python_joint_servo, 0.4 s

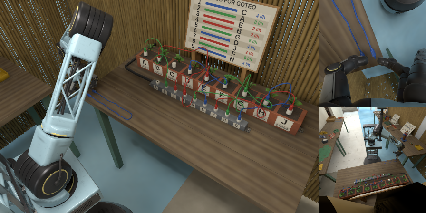R joints -12 44 57 111 130 -54 109, 433 488 56, 5 -2 -100, -97 25 -5, 22, tips 0 -24 158, 30 122 160, 0 22 160, -30 125 157. Torso joints 451. Base. Camera 120 -594 953, 42 56 -72, 76 -65 -6
arm.servo_j([-0.201, 0.760, 1.000, 1.931, 2.270, -0.949, 1.902])
arm.gripper.move(0.022)
arm.move_thumb(0.000, -0.024, 0.158)
arm.move_index(0.030, 0.122, 0.160)
arm.move_middle(0.000, 0.022, 0.160)
arm.move_ring(-0.030, 0.125, 0.157)
torso.move(0.451)
base.move(0.000, 0.000, 0.000)

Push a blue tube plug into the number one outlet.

arm.servo_j([-0.190, 0.765, 1.004, 1.934, 2.273, -0.935, 1.897])
arm.move_thumb(0.000, -0.023, 0.158)
arm.move_index(0.030, 0.126, 0.156)
